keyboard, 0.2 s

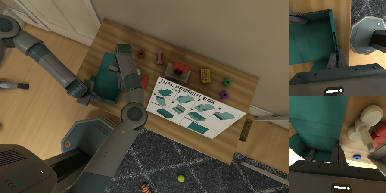R -155 972 199, -17 85 -50, 95 2 -30, 2. L -311 986 145, 1 100 0, -29 0 -96, 9. Base. Camera 1009, -1 99 15, 100 1 0

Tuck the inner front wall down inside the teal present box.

R> x2 L> f1 x3
